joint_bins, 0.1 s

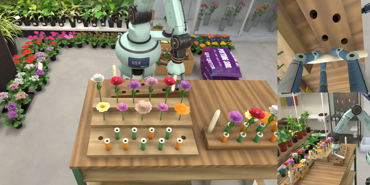R joints -23 25 113 -10 34 -98, 425 168 90, 7 -3 -100, -62 78 -7, 27, tips 0 -15 146, 23 14 145, -20 10 147. Torso joints 305. Base. Camera 1262 -60 820, -73 4 -69, 3 100 3

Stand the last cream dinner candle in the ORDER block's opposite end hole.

121 122 136 102 122 160 22 128 128 128 128 128 128 128 128 128 128 128 128 128
